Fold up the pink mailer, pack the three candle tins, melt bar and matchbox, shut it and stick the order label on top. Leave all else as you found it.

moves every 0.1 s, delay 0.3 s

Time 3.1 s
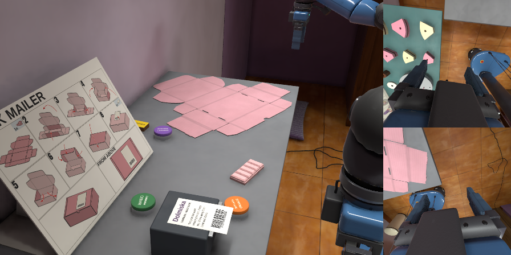C528 R604604615500600500539500592094e658563560 L553605341500600500539500592094e613563392

hold
B501500499
B505498496
B511497493
B516495490
B520494487
B525492484
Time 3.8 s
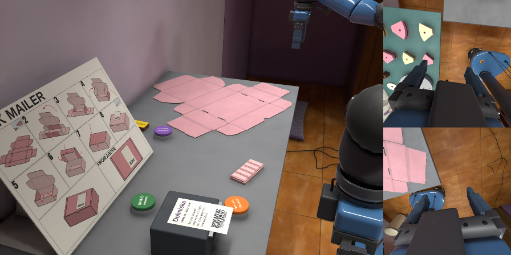C528 R604604617500600500540500592094e658563561 L552605343500600500540500592094e612563393

B528491481
B531490479
B533490478
B534489477
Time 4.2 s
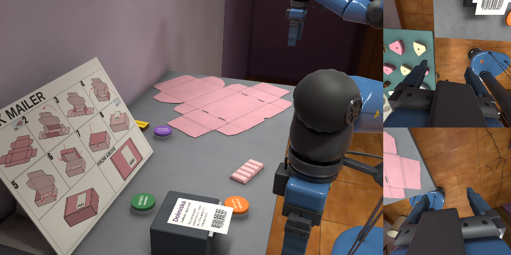C528 R602604627500600500544500590094e655563568 L538605356500600500544500590094e602563402

B534489476
B535489476
B534489477
B532490479
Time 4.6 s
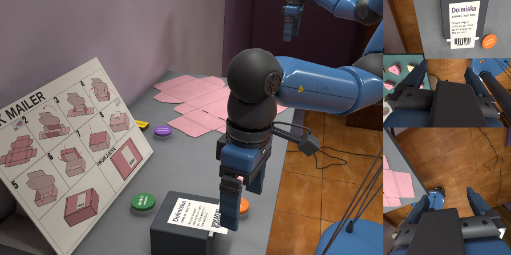C528 R602604643500600500550500587094e650563580 L519605377500600500550500587094e587563418

B529491481
B526492482
B522493485
B518494488
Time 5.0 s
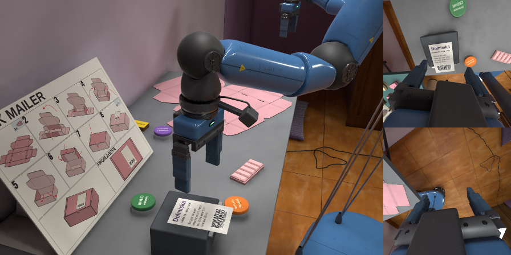C528 R603604659500600500556500583094e647563593 L502605400500600500556500583094e572563436

B513496491
B508498494
hold
R501498498 L501500498
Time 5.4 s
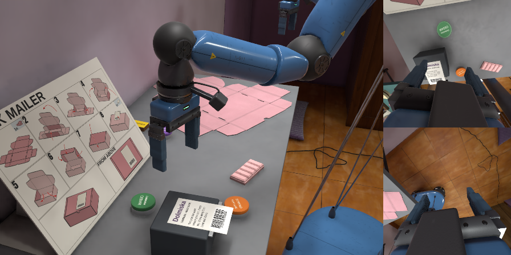C528 R604604669500600500559500581094e645563602 L492605414500600500559500580094e562563448

hold
hold
hold
hold
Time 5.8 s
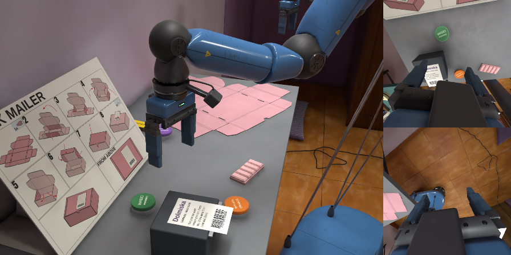C528 R605604670500600500560500580094e644563603 L491605416500600500560500580094e561563451

hold
hold
hold
R496502489500501500460 L503502513500501500460
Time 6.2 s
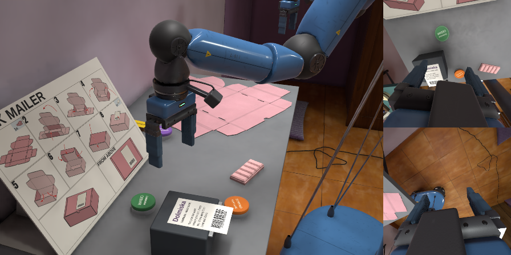C528 R605604671500600500560500580094e644563603 L491605416500600500560500580094e561563451

R491505479501501501460 L506505528501501501460
R487508471501501501460 L508508539501501501460
R486509466501502501500 L509508545501502501500
R485509463501502501460 L510509547501502501500
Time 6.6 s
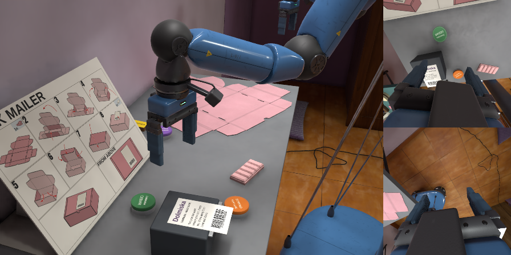C528 R603605667500600500561500580094e644564602 L492605420500600500561500580094e561564452

R484509462501502502460 L510509548502502501460
R483509462501502502460 L510509548502502501460
R483510461500502501463 L510509548502502501460
R484510462500502501500 L510509548502502501460
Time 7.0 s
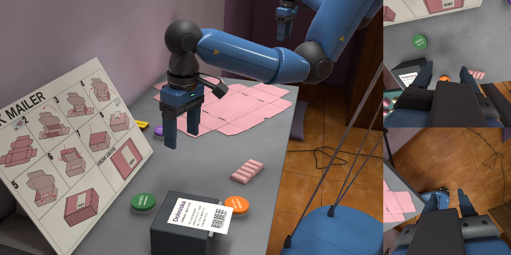C528 R597609652498600503562499578044e646569591 L495609440498600501562500578062e569570461

R484510462501501502500 L510510549502502502500
R484509462501501502500 L510510548
R484509462501502502500 L510509548501502501500
R483509462501502502500 L510508548502502501500
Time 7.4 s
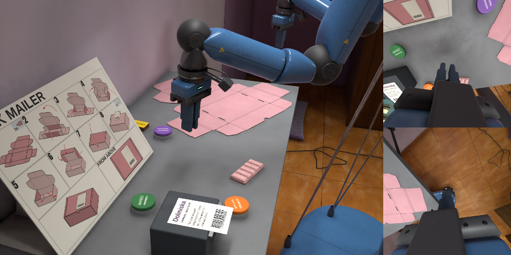C528 R590613635496600504565499576000e648573581 L500613461496600504565500576004e578574469

R483509462501502501500 L510509548502502501500
R484510462501502501500 L509509548502502502500
R484510462500502502500 L510509548502502501500
R484509462500502502500 L510509548502502501500
